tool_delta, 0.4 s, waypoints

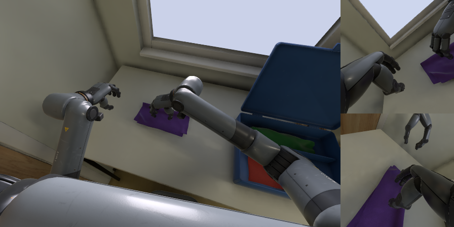R -37 558 364, -1 100 1, -95 -1 32, 52, tips 17 12 124, 27 81 125, 6 81 124, -16 81 121. L -242 483 391, 9 95 29, -27 30 -92, 40, tips 16 -19 123, 26 -75 125, 6 -75 125, -15 -75 121. Base. Head 10 56. Camera 1398, 0 83 56, 100 0 0

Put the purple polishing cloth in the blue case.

R500501523500500500499t500500500i500500500m500500500r500500500 L500500500500500500501t500500500i500500500m500500500r500500500 B500500500
